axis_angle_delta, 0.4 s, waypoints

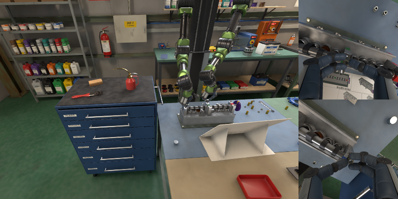R 531 -265 177, 0 0 -100, 64 -77 0, 1, tips 0 -9 127, 12 11 132, -12 7 129. L 481 -78 172, 0 0 -100, -23 97 0, 2, tips 0 9 128, 12 -13 131, -12 -9 131. Base. Camera 1364 -581 802, -83 4 -56, 6 100 -2

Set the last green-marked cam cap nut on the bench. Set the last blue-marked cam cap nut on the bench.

right position: 0.1 0.0 0.0; rotation: -0.52 0.82 -0.25 0.1; gripper: 0.0; thumb: 0.0 0.3 -0.1; index: 0.0 -0.7 -0.5; middle: 0.0 -0.2 0.0
left position: 0.2 -0.1 0.5; rotation: -0.21 0.05 -0.98 0.2; gripper: 0.0; thumb: 0.0 -0.1 -0.1; index: 0.0 0.6 -0.3; middle: 0.0 0.4 -0.2
base: 0.0 0.0 0.0
